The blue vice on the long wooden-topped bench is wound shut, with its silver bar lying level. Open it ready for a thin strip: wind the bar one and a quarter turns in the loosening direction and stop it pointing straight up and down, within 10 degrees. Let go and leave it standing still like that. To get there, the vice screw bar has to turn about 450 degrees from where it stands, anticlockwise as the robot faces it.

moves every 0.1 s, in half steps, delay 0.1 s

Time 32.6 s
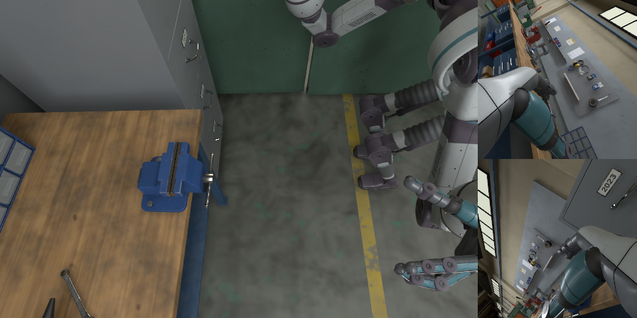C563 R503618438498485401403478505119t521486652i530630654m506630655e576734521 L559623275405482527527501596119t521513652i530370654m506370654e640745312

hold
Lt508495502i500496498m500499500
Lt546468501i502482492m500489498
Lt572431484i504471484m500472494
Lt564400459i506464476m500457485
Lt516392442i506470475m501455475
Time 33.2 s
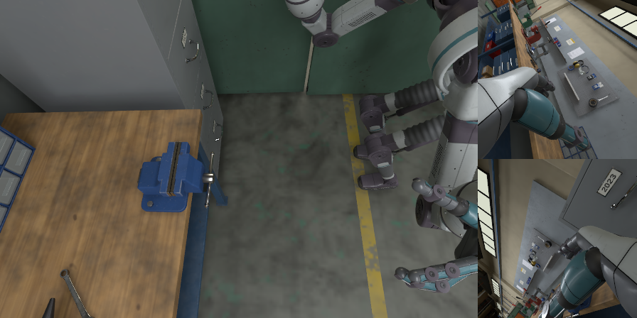C563 R503618438498485401402478505119t521486652i530630654m506630655e576734521 L559623275405482527527501596100t581470648i533349644m506350651e640745312

Lt481420453i504479480m501470478
Lt476461477i501494494m500489490
Lt485489496i501498498m500501501
Lt493504508i502509508m500536523
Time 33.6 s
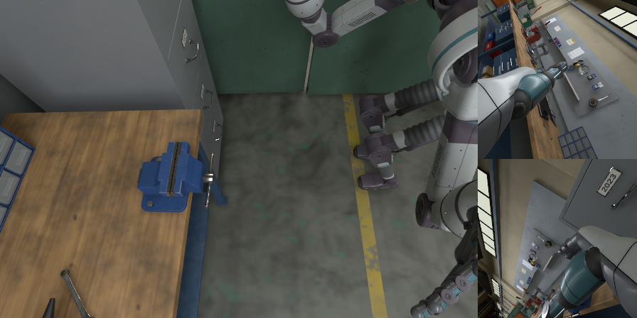C563 R503618438498485401402478505119t521486652i530630654m506630655e576734521 L559623275405482527527501596036t579376594i537327625m506314629e640745312

Lt489513516i503523518m501603516
Lt481522520i502533522m501629466
Lt474524518i502524515m501595432
Lt479515507i500516508m501537439
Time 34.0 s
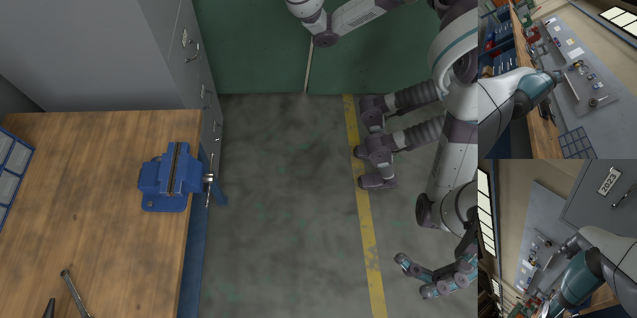C563 R503618438498485401402478505119t521486652i530630654m506630655e576734521 L559623275405482527527501596000t562392613i540353645m507436629e640745312

Lt487508503i500507503
Lt496503500m500500492
Lt498502500m500499494
L489510503498500499500
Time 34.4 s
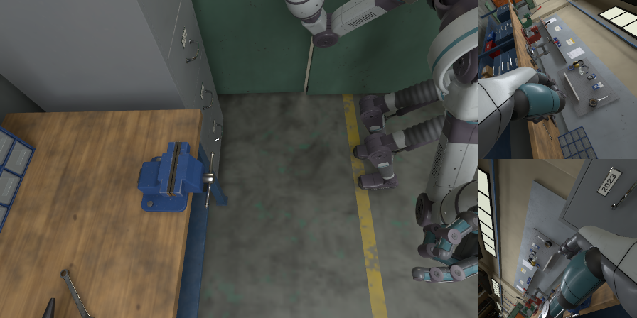C563 R503618438498485401402478505119t521486652i530630654m506630655e576734521 L559623275405483527527501596000t545403618i540364649m508451584e640745312

L472526508494500498500t500501499
L453546514492502497500t500501499
L440564522489502496500
L433572530487502496500
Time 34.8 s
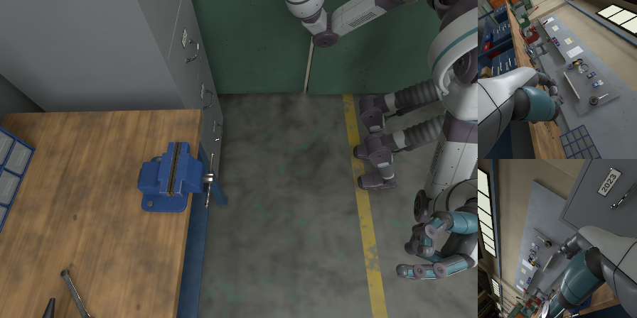C563 R503618438498485401402478505119t521486652i530630654m506630655e576734521 L552630277405485528528505596000t545404617i540364649m508450580e640749320

L433572537486502497500
L434572541486502497500
L436572546487502496500
L441570552487502496500
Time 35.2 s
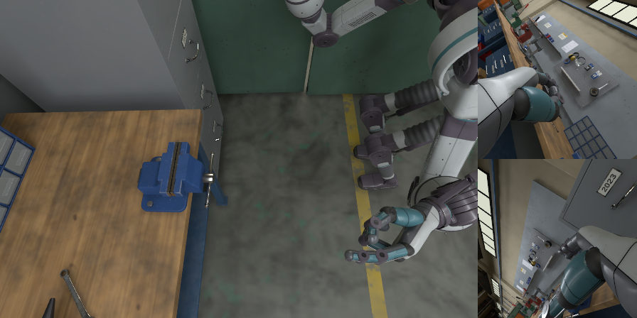C563 R503618438498485401402478505119t521486652i530630654m506630655e576734521 L538646285405491531529514594000t544404617i540364649m508450580e642756334

L444568555487502496500
L444566560487502496500e532512542
L446566562487502496500e552504521
L448566563487502496500e557498506
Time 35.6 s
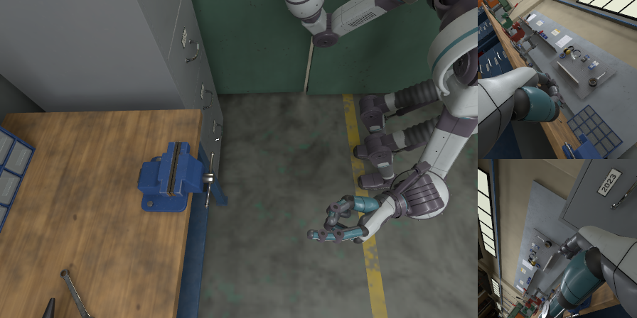C563 R503618438498485401402478505119t521486652i530630654m506630655e576734521 L524662299405498533531524592000t544404617i540364649m508450580e648759344

L448566563487504496500e554492497
L448566563485504495500e537496502
L448566563485502495500e514504521
L446566562487502496500e496510537
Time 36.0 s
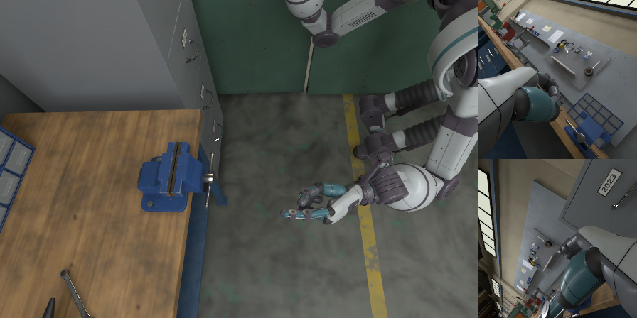C563 R503618438498485401402478505119t521486652i530630654m506630655e576734521 L514675311406504534533532589000t544404617i540364649m508450580e655759346

L445564564487504496500
L447566565487504496500
L448566563487504496500
L446566562487502496500
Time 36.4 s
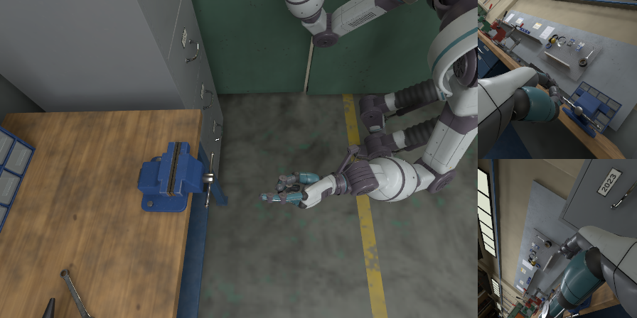C563 R503618438498485401402478505119t521486652i530630654m506630655e576734521 L502689325407510535536539585000t544404617i540364649m508450580e652761355

L446566562487502496500
L455556554489502496500
L465540541491502497500
L480522523494502498500
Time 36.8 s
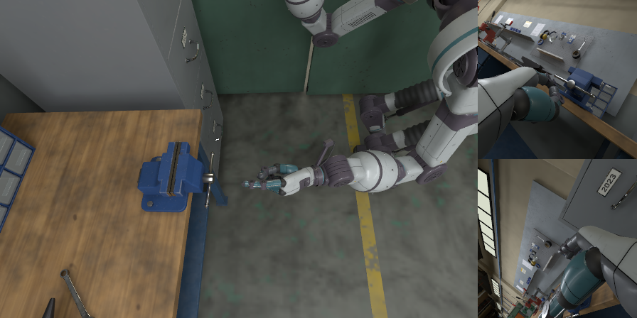C563 R503618438498485401402478505119t521486652i530630654m506630655e576734521 L491703338407516534538547580000t544405617i540364649m508450580e649763363

L493510508
hold
hold
L497498501
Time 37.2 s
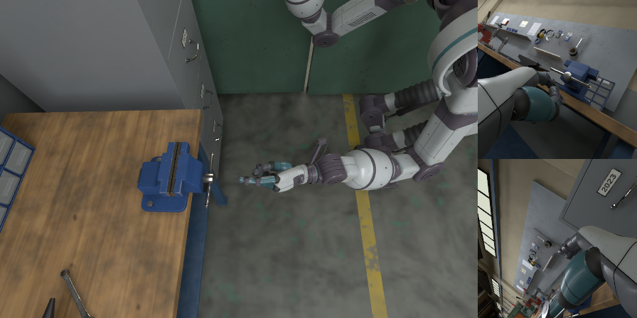C563 R503618438498485401403478505119t521486652i530630654m506630655e576734522 L490704339408517535538547579000t544405617i540364649m508450580e648763364

L479494508
L456490517
L430484527
L417480534
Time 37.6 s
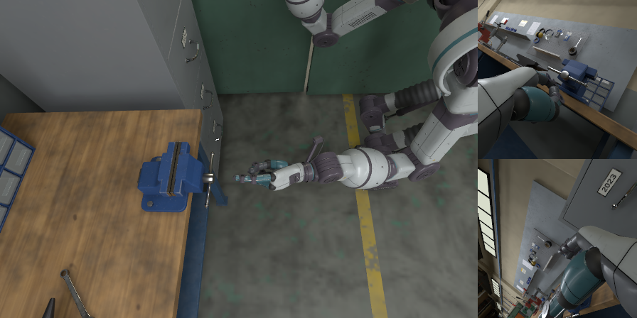C563 R503618438498485401402478505119t521486652i530630654m506630655e576734521 L484703341408517535538547579000t544405617i540364649m508450580e638763367

L429476531
L452472524
L477464518
L493454515e468496502
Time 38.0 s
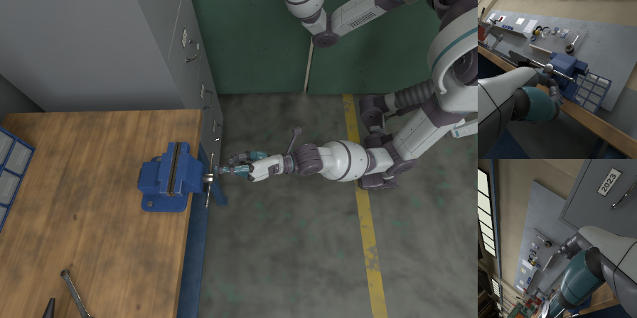C563 R503618438498485401402478505119t521486652i530630654m506630655e576734521 L471697347408516535538547579000t544405617i540364649m508450580e624763373

L500444506e472494470
L500438494e475492437
L499434477i504497499e475486405
L499438464i505495498e479480386
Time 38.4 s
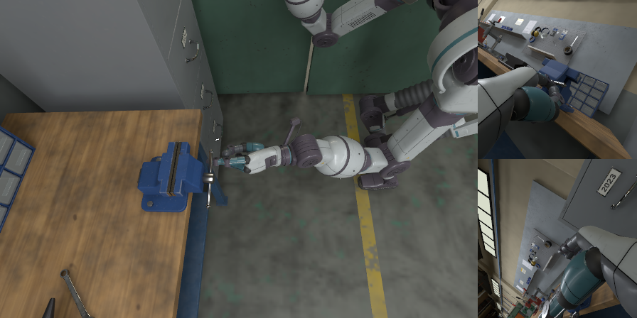C563 R503618438498485401402478505119t521486652i530630654m506630655e576734522 L470684346408517534538546580000t544405617i537369651m508450580e619761362

L499452451i505493498e485478392
L499466441i504492497e490478410
L497482432i503492497e499480426
L498498430e509482435
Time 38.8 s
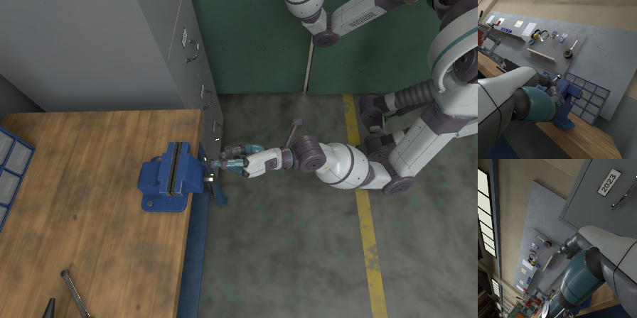C563 R503618438498485401402478505119t521486652i530630654m506630655e576734522 L470677336408517535539547579000t544405617i542369651m508450580e617757344

L498518430i500491496e520486446
L498534436i500490496e527490458
L499550447e532496475
L499558458i498493497e533502490
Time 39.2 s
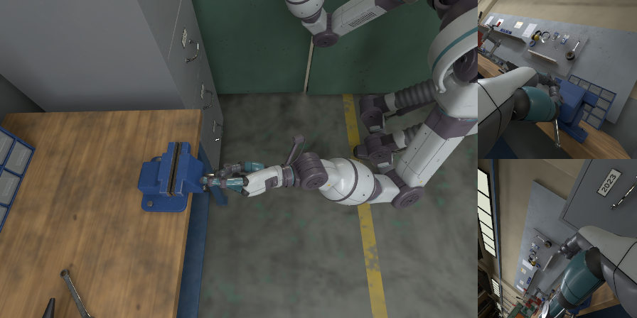C563 R503618438498485401403478505119t521486652i530630654m506630655e576734522 L469681325408517535539548579000t544404617i545362649m508450580e622755334

L500568475i497497499e534506507
L501572492i496499500e530510523
L503572509i495500500e528516537
L503566524i494501501e522520547
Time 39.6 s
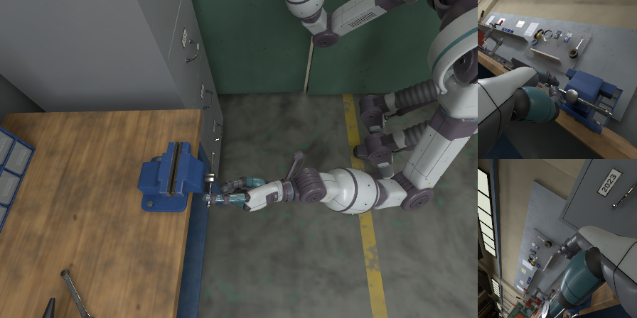C563 R503618438498485401403478505119t521486652i530630654m506630655e576734522 L470695322408517535538548579000t544405617i545355646m508450580e629756337

L503558541i493505503e518520559
L503546554i492508504e514518566
L503530562e506518570
L503516566i495511505e503516568
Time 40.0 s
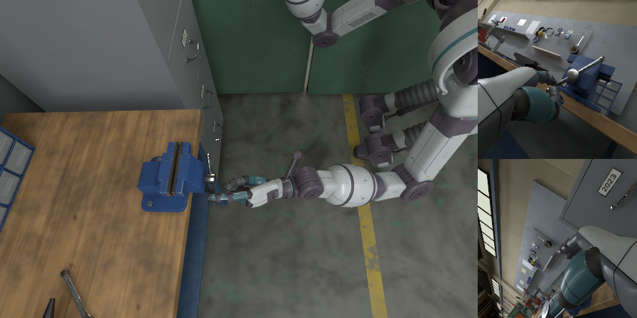C563 R503618438498485401403478505119t521486652i530630654m506630655e576734521 L470703330408516534538548579000t544405617i539353645m508450580e631760349

L503498566i498512505e496512562
L504480565i499513506e491508554
L504462558i499511504e483504539
L503450547i501512504e477502526
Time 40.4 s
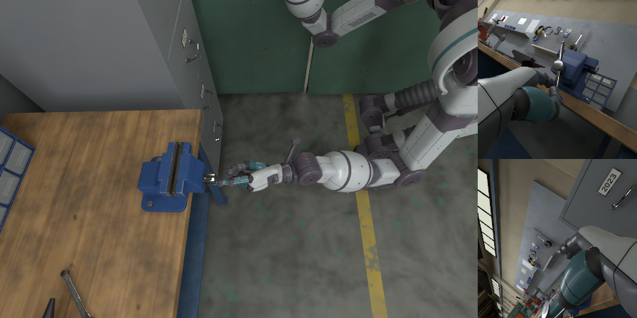C563 R503618438498485401402478505119t521486652i530630654m506630655e576734521 L471701343407516534538546580000t544405617i534360648m508450580e629762362

L504440533498502499500i503510503
L503436518i505507502e470494475
L503432499e473486430
L501434484i506500500e473482415
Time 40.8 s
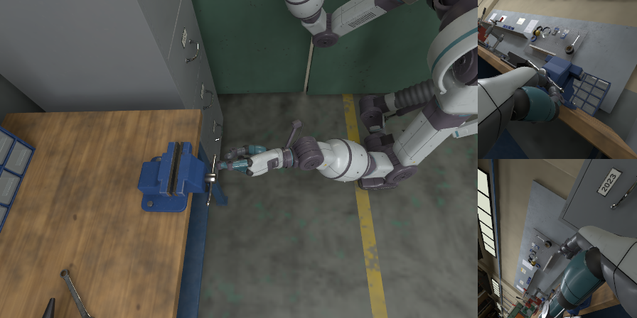C563 R503618438498485401402478505119t521486652i530630654m506630655e576734521 L472690348408517534538546580000t544405617i534372652m508450580e623761359

L501444473i506497500e476482427
L498456468i507495499
L498470468i507495499
L499482470
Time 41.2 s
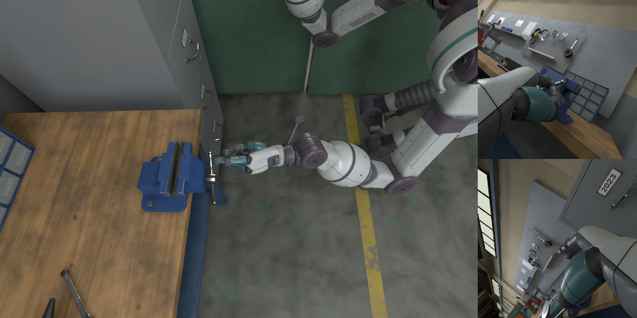C563 R503618438498485401402478505119t521486652i530630654m506630655e576734522 L472679343408517535539546580000t544405617i539375653m508450580e619758347

L499492478i504494498
L500496487i502492498
L500498494i502491497
Li502491497
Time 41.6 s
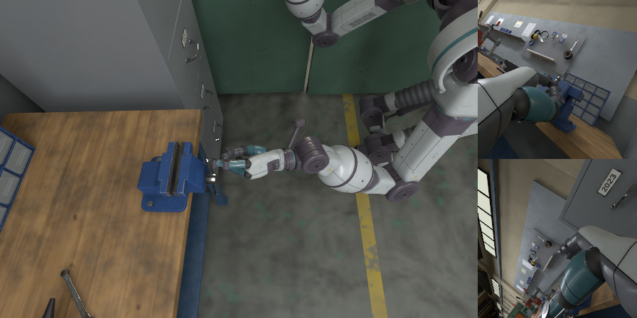C563 R503618438498485401402478505119t521486652i530630654m506630655e576734521 L472677339408517535539547579000t544405617i544370652m508450580e618757343

Li501492497
Li500492496
Li500491496
L501500498i499492496
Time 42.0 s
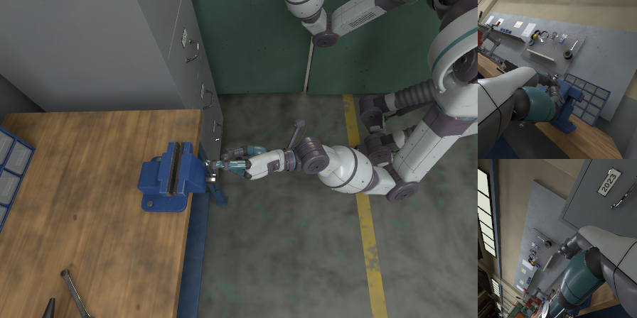C563 R503618438498485401402478505119t521486652i530630654m506630655e576734521 L471677339408517535539547579000t544405617i545364649m508450580e618757343

Li498495498
Li497497499
Li496499499
Li495500500
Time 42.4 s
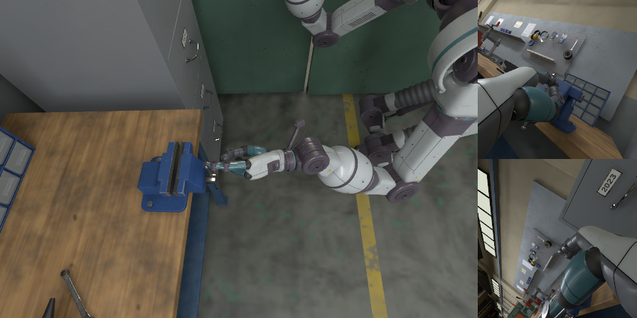C563 R503618438498485401402478505119t521486652i530630654m506630655e576734522 L472677339408517535539547579000t544405617i543359647m508450580e618757343

L506502502i496501500
L522504505i497500500
L546504507i498501500
L576502506i500503501
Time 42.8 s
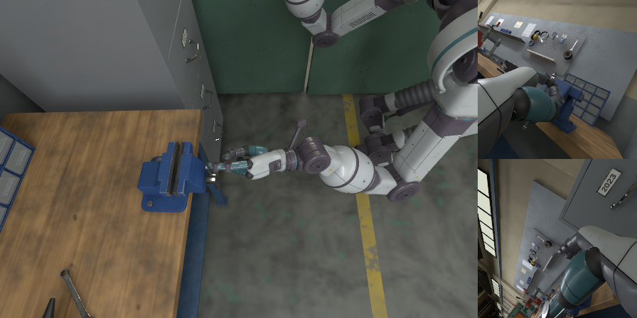C563 R503618438498485401402478505119t521486652i530630654m506630655e576734522 L476678339408517535539547579000t544405617i539360648m508450580e623758344

L598502503i501503502e594506495
L610500499i502503502e609500488
L607500495
L588500495
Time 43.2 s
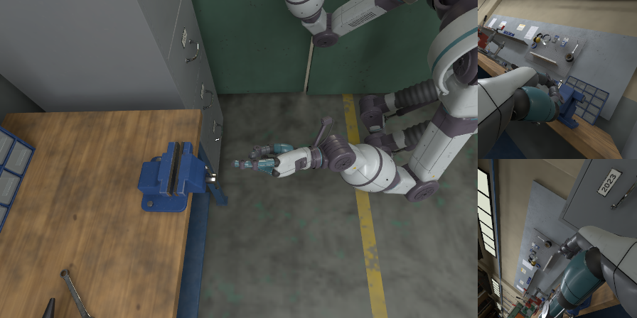C563 R503618438498485401402478505119t521486652i530630654m506630655e576734522 L496678340408517535538547579000t544405617i540363649m508450580e644759343

L562500497
L530500497
hold
hold
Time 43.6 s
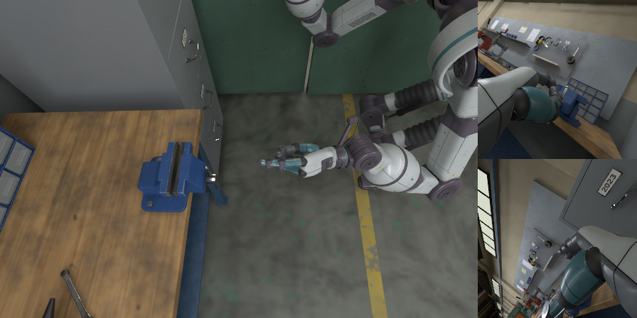C563 R503618438498485401403478505119t521486652i530630654m506630655e576734522 L507678339408517535539547579000t544405617i540364650m508450580e654758343

hold
Lt500500501
Lt499511514i498501501m500501508
Lt495538531i494503502m499496535
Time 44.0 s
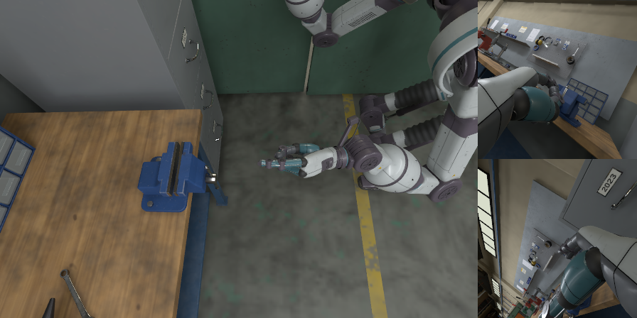C563 R503618438498485401402478505119t521486652i530630654m506630655e576734521 L507678339408517535539547579000t544409624i539364650m508451585e654758343

Lt484585537i491505503m499466564
Lt482587524i492506503m498428563
Lt484567506
Lt489538495i498502501m499458511
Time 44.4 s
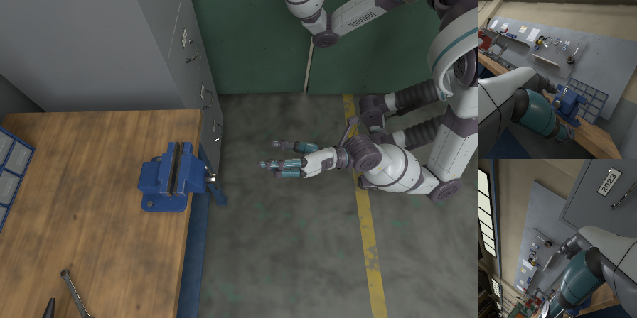C563 R503618438498485401402478505119t521486652i530630654m506630655e576734521 L506678339408517535539547579094t527495656i531370653m506392654e653758343

Lm500479500
Lt497510498m500487500
hold
hold
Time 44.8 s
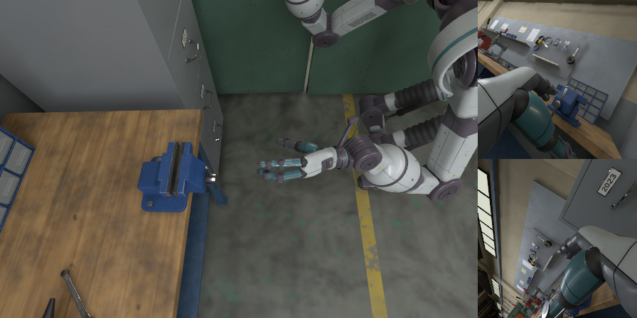C563 R503618438498485401402478505119t521486652i530630654m506630655e576734521 L507678339408517535539547579119t522513652i530370653m506371655e654758343

hold
hold
hold
hold
